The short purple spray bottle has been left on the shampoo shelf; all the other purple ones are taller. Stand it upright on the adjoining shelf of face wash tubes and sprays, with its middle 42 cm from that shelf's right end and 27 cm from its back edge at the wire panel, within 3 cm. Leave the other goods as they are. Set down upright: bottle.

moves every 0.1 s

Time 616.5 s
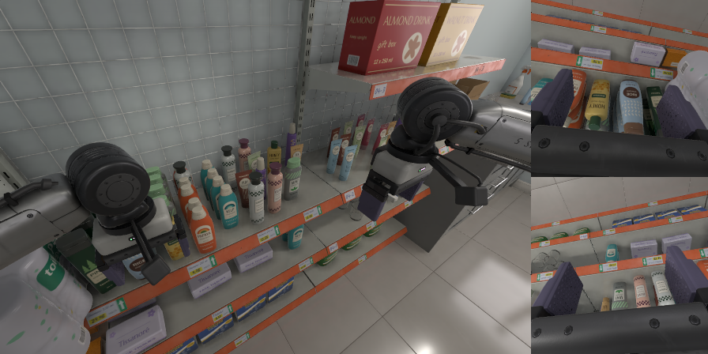C537 R555571325500600500413500451094e628545293 L449586304500600500413500451094e399552241

hold
B500498504
B500493513
B500485527
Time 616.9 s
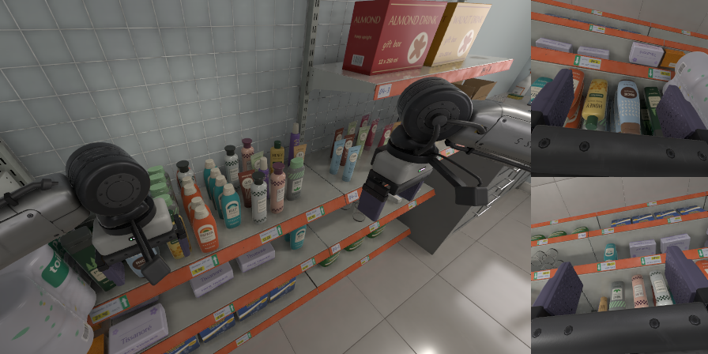C537 R555571325500600500413500451094e628545291 L449586304500600500413500451094e399552242

B500477541
B499471552
B498466561
B496462569
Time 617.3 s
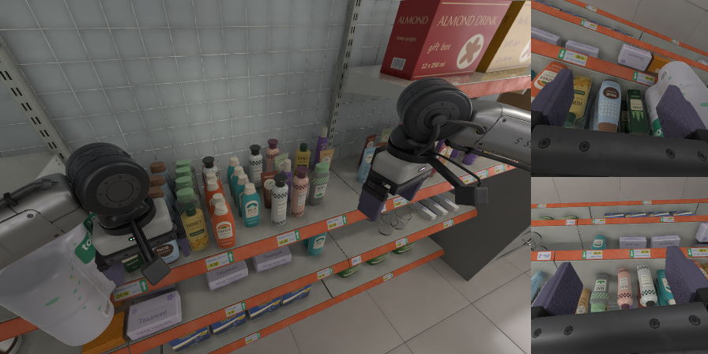C537 R555571325500600500413500451094e628545289 L449586304500600500413500451094e399552243

B493459574
B491458576
B489458575
B487461572
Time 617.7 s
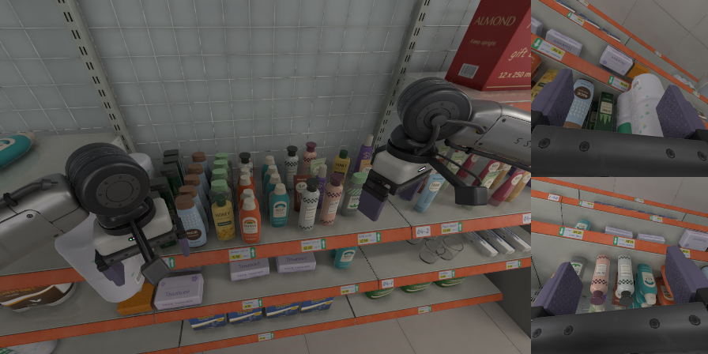C537 R555571325500600500413500451094e628545289 L449586305500600500413500451094e398552244

B486466567
B486471559
B488476549
B490482537
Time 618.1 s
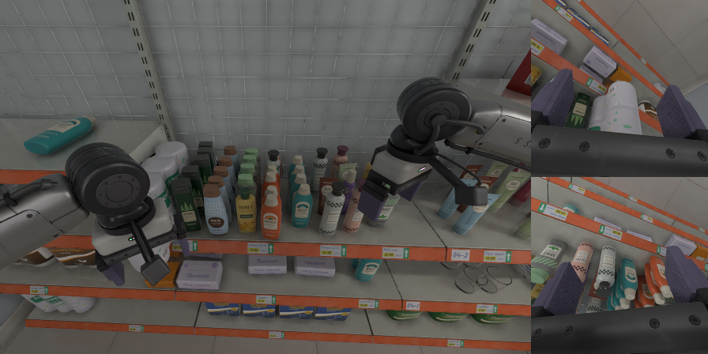C537 R555571325500600500413500451094e628545291 L449586304500600500413500450094e399552242

B493490524
B497496511
hold
hold
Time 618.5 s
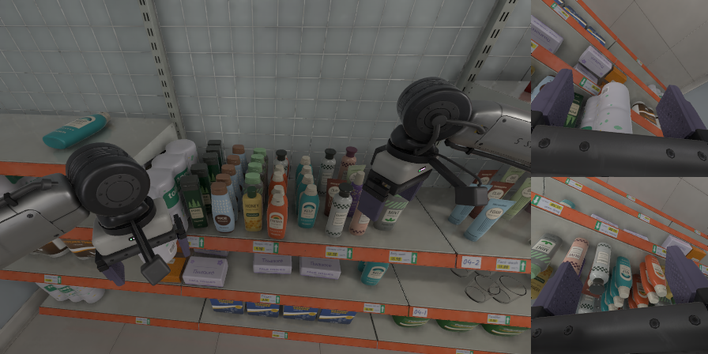C537 R555571325500600500413500451094e628545293 L449586305500600500413500451094e399552241

hold
hold
hold
hold
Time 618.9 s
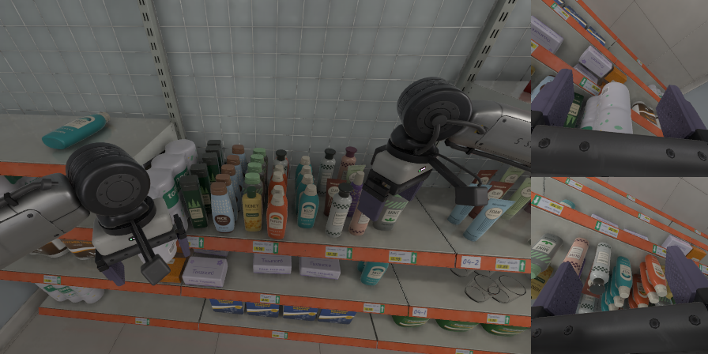C537 R555571325500600500413500451094e628545293 L449586304500600500413500451094e399552241

R502502507500504500461
R504504514500508500500e499508505
R507506522500512500500
R509508528500516500500
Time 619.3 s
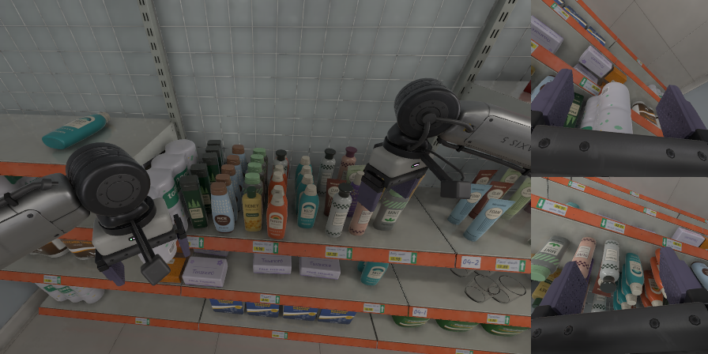C537 R558573332500600500407500463078e627547294 L449586304500600500413500451094e399552241

R509509531500518500500
R509509531500518500500
R510509531500518500500
R510509532501517500500e494505508
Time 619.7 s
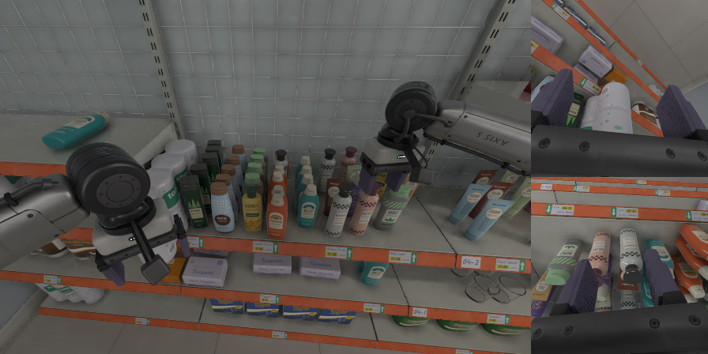C537 R562577346500600499401500489055e625548297 L449586304500600500413500451094e399552241

R509509532501517500500
R509509531500518500500
R509508531500518500500
R510508531501518500500
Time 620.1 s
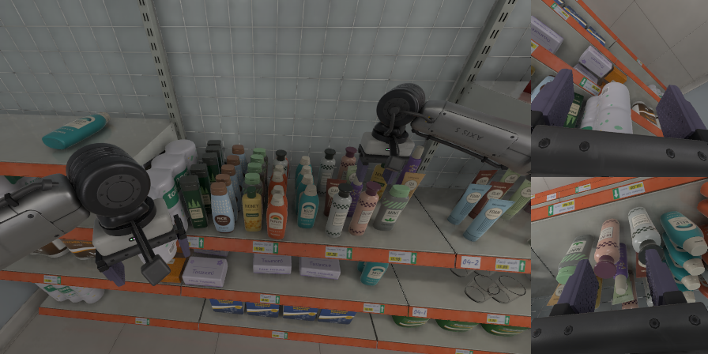C537 R566581359500600499401500516055e622549300 L449586304500600500413500451094e399552241

R509508529501518499500
R508508528500518499500
R509509530500518500500e487503510
R510510532501517500500
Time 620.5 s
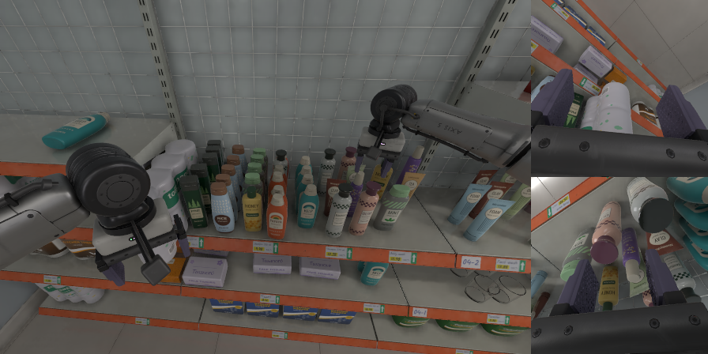C537 R570585372500600499409500542055e616548304 L449586304500600500413500451094e399552241

R510511535501517500500
R510510536501518500500
R510509534500517500500
R508508529500515500500
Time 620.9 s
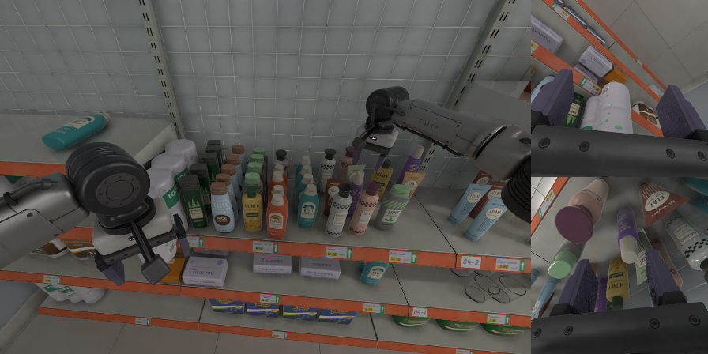C537 R574589387500600499423500563055e607549311 L449585304500600500413500451094e399552241

R506507521501511500500
R504504514501507500500
R502502507
hold
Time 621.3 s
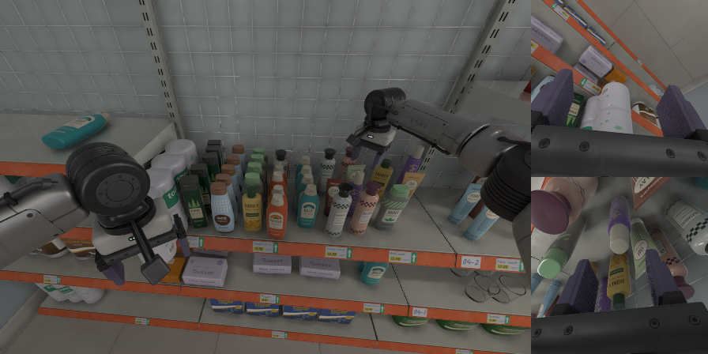C537 R576591392500600500429500570055e601550314 L449585304500600500413500451094e399552241

hold
hold
R500509500
R500519500
R500526499
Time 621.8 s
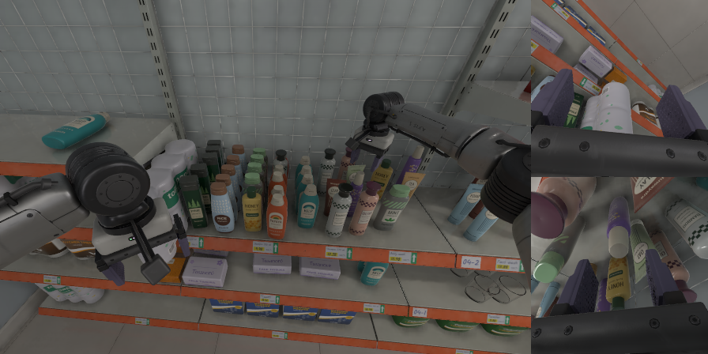C537 R576593392500600500428500570055e602552314 L449585305500600500413500451094e399552241

R500528499500501500500e507515500
R500527499
R500525500
R499519500
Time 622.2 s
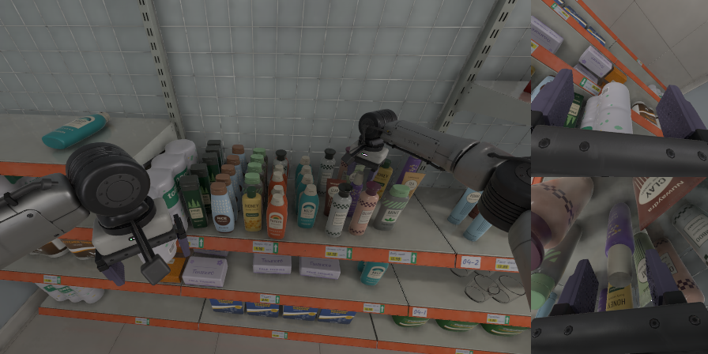C537 R576606392500600500429500571055e604558315 L449586304500600500413500451094e399552241

R500514500
R500511500
R500512500
R500511500
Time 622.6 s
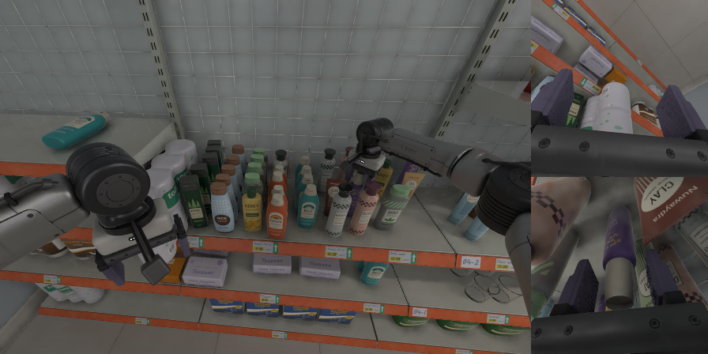C537 R576612392500600500429500570055e604560315 L449586304500600500413500451094e399552241

R500509500
R500505500
hold
hold
R500500500500500500495
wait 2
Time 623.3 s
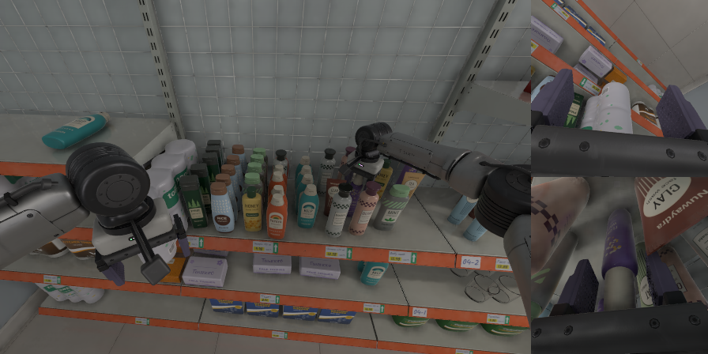C537 R576614391500600500429500571055e604561315 L449586304500600500413500451094e399552241

hold
hold
R500500500500500500495
hold
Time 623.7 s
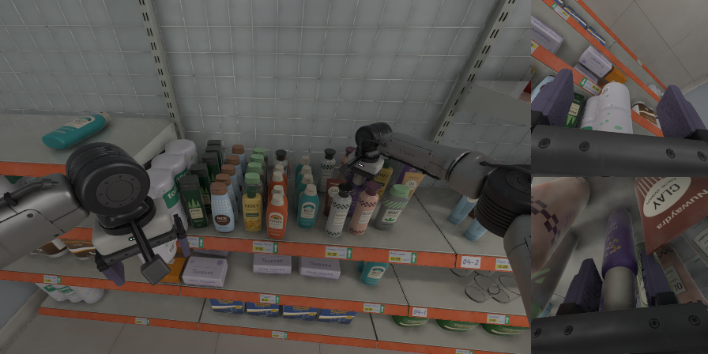C537 R576614391500600500429500571045e604561315 L449586304500600500413500451094e399552241

R500500500500500500495
hold
R500500500500500500495
hold
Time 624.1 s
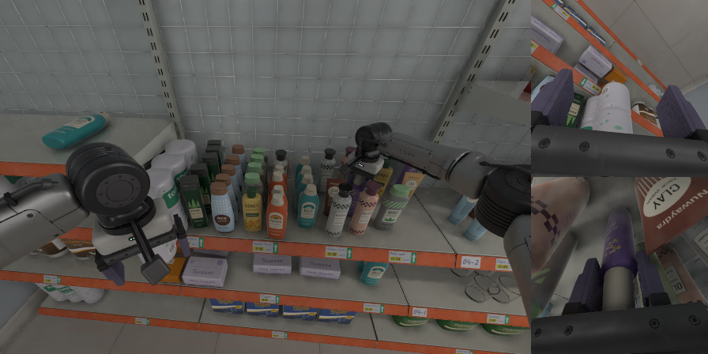C537 R576614391500600500429500571038e604561315 L449586304500600500413500451094e399552241

R500500500500500500495
hold
R500500500500500500495
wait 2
R500489500
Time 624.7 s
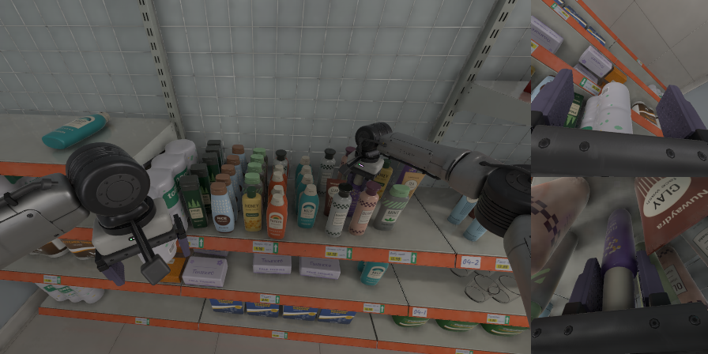C537 R576614391500600500429500571037e604561315 L449586304500600500413500451094e399552241

R500475500
R499460500500499500500
R499451499501497499500
R499447497503493499500
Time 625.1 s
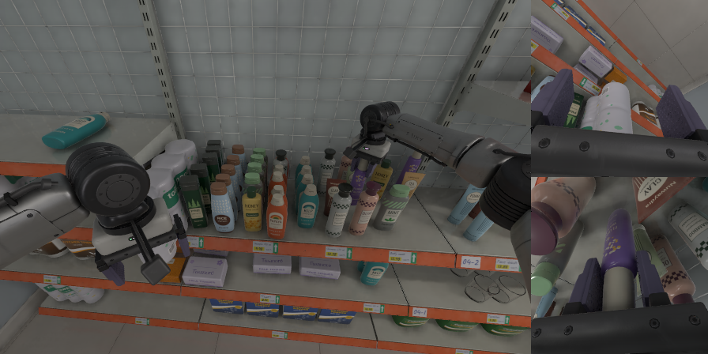C537 R575596391501600501427500568037e604556314 L449586304500600500413500451094e399552241

R499447496504489499500e501477493
R500447495504487499500
R499446495504487498500
R499446495505487498500
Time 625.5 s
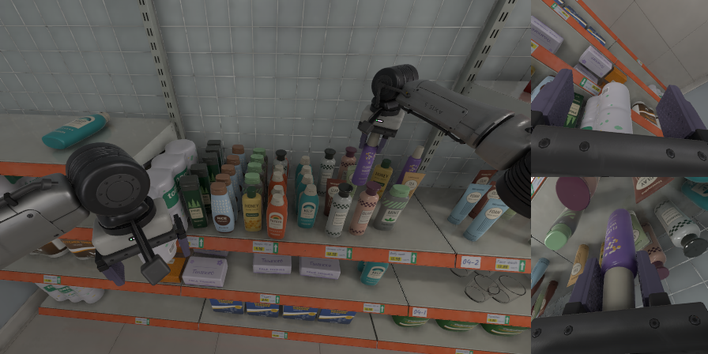C537 R575573389502600508415497553037e604546311 L449586304500600500413500451094e399552241

R499448492505487499500
R499455482503487499500
R497464471501487499500
R497481458498488499500e526496483
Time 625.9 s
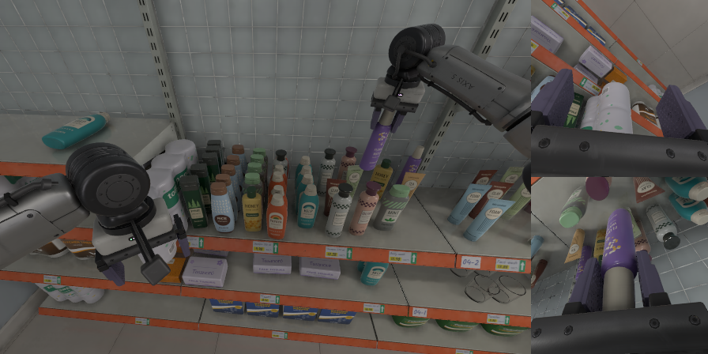C537 R574556379501599512407497535037e607540307 L449586304500600500413500451094e399552241

R497496449495490499500e533505480
R497506446494491500500e533512482
R497509446495491500500e532518483
R497514447495491500500e529520484
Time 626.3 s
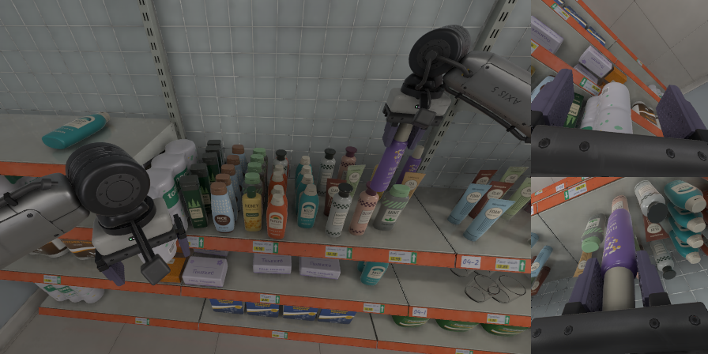C537 R573558356501600506402500522037e621544299 L449586304500600500413500451094e399552241

R497519449496492500500e526522486
R497521452496493500500e523523487
R498520457496493501500e520522488
R499516468497495501500e514517491
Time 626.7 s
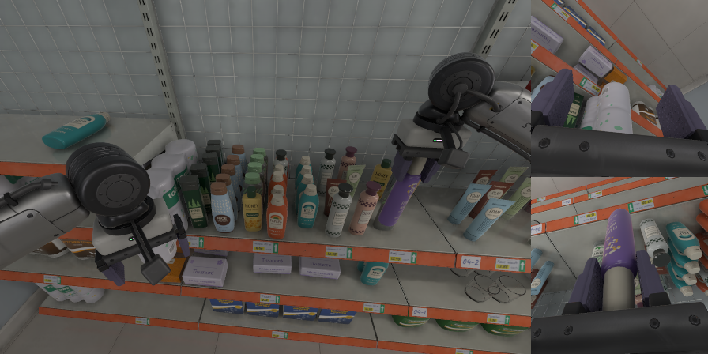C537 R572566337500600501401500511037e631553293 L449586304500600500413500451094e399552241

R499511479498497500500
R499506489
hold
hold
hold
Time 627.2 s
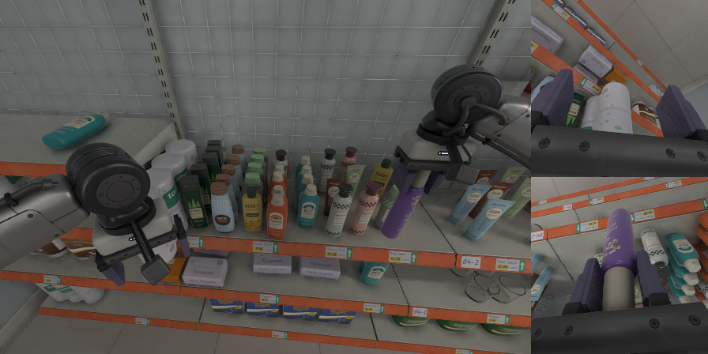C537 R571568333501600500400501510037e633556292 L449586304500600500413500451094e399552241

B500499500
B497496500
B494491500
B490486500
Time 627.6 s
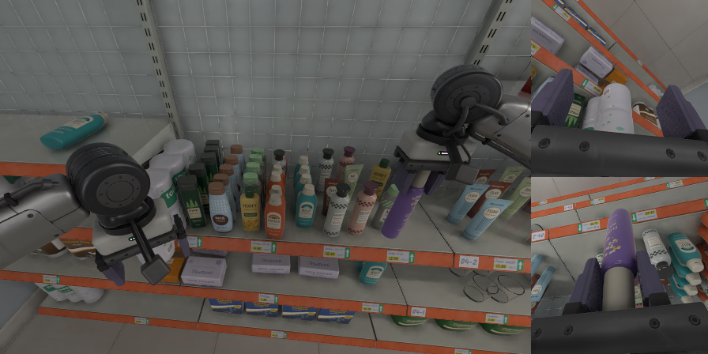C537 R571569333501600500400501510037e632556292 L449586304500600500413500451094e399552241

B487481500
B484476500
B481472500
B478468500
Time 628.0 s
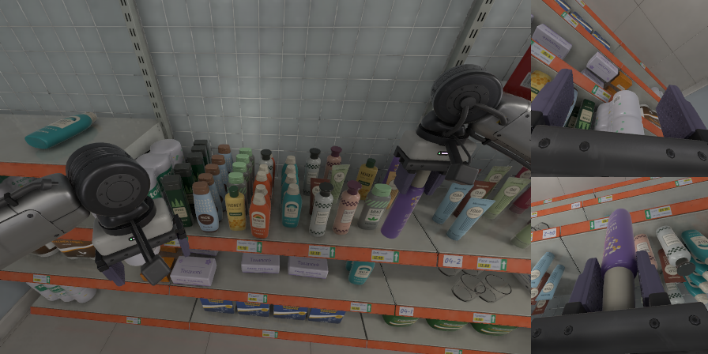C537 R571568333501600500400501510037e631556292 L449586304500600500413500451094e397552241

B475464499
B472460499
B470457500
B468454500
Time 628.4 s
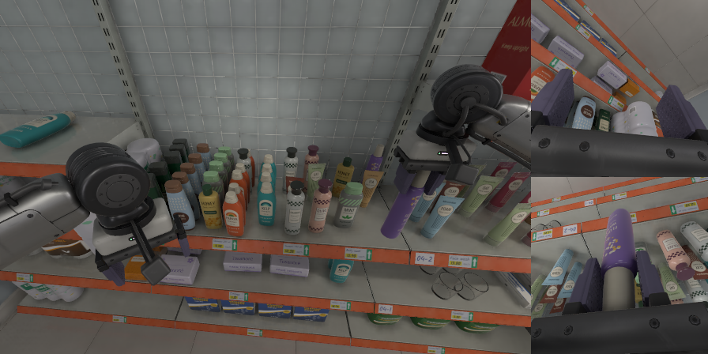C537 R571568333501600500400501510037e630556292 L449586304500600500413500451094e396552241

B466450500
B464447500
B462445500
B460443500
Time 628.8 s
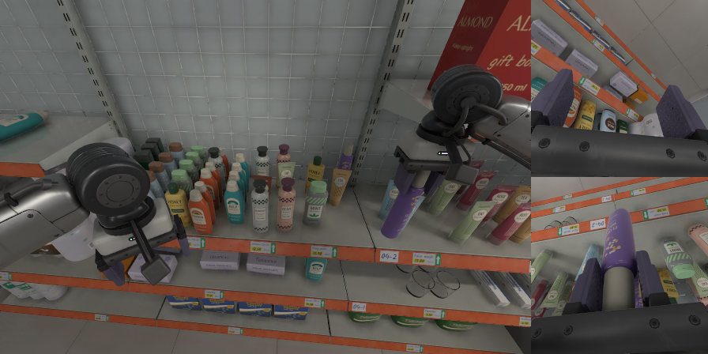C537 R571568333501600500400501510037e629556292 L449586304500600500413500451094e396552241

B459441500
B459440500
B458440499
B457439499
